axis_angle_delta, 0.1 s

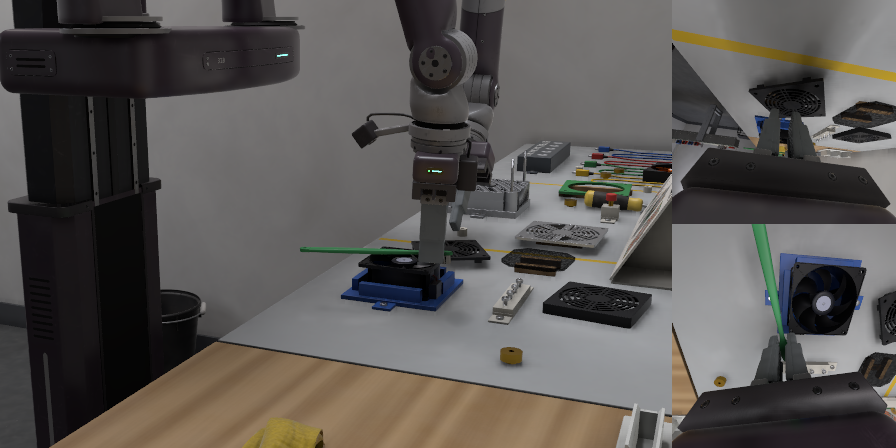R 433 -99 895, -5 6 -100, -24 97 7, 11. L 382 145 875, 0 -63 -78, 100 -2 1, 16. Base. Camera 722 -1064 1163, -38 89 -23, 92 39 0

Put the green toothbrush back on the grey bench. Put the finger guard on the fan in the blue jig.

right position: 2.3 -5.1 -0.1; rotation: -0.28 -0.20 -0.94 5.9; gripper: 0.0
left position: -0.6 1.5 0.8; rotation: 1.00 0.02 0.00 9.2; gripper: 0.0
base: 0.0 0.0 0.0
